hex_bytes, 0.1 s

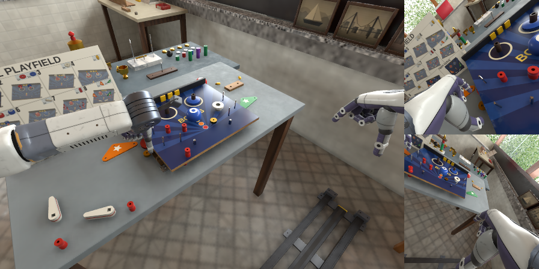R 362 325 340, 0 100 0, -32 0 95, 72, tips 15 -12 123, 15 106 123, 6 43 75, -10 40 66, -21 39 59. L -187 466 445, 0 100 0, 62 0 -78, 42, tips 15 -8 124, 15 -85 125, 6 -44 74, -10 -41 66, -22 -39 60. Base. Head -13 44. Camera 1332, 0 70 72, 100 0 0

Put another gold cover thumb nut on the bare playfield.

800800800800800800408800800800800800800800800800800800800800800800800800800800800800BAC8007E88017F681E801800800800800800800800800800800800800800800
